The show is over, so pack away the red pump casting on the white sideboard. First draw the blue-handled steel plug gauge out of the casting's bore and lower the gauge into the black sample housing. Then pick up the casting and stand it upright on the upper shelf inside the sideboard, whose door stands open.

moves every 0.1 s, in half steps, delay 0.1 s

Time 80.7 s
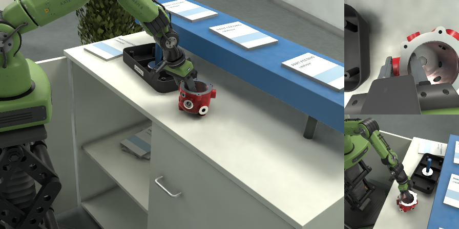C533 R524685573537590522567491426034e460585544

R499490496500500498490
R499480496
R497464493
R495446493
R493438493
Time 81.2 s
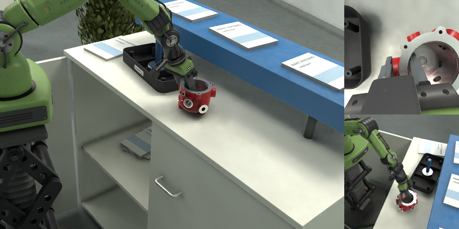C533 R524682572536590523567493426034e459583543

R491436492
R495448493
R497466495
R498484498
R498488498
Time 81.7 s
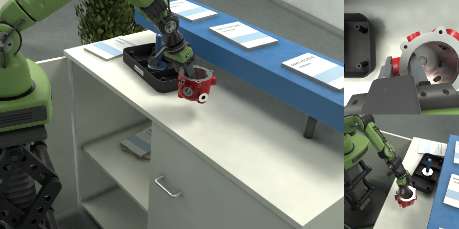C533 R522672571536590523567492426034e455575541

hold
R497490495497500495500
hold
R498490498
R498490498496500497500
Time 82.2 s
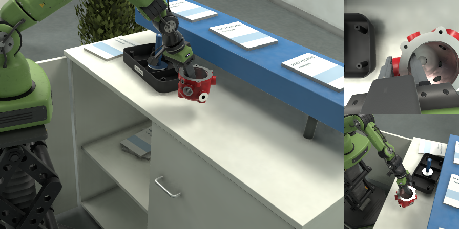C533 R522672571537590523567492426034e455575541

hold
R493490495
R483488491497502495500
R463488488496506497500
R441486486496508499500
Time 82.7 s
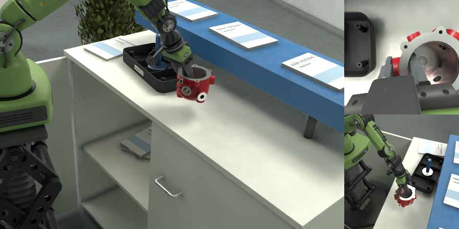C533 R520671571538590522566491425034e454574541

R417486485496510499500
R402486482496512497500
R391488486496512499500
R389490498496512499500
R390492515496512499500
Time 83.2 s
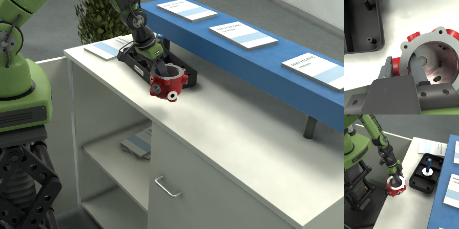C533 R497670568539590517558490419034e443563543

R392494529496510499500
R396494540498510500500
R397494546498508500500
R399494546498508500500
R399494548496508497500
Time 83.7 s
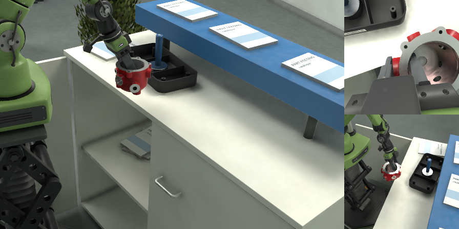C533 R471670578540591513550490414034e428557552

R401496547496508497500
R399496548498508498500
R399496546498508500500
R399494546498508500500
R401494547498508498500
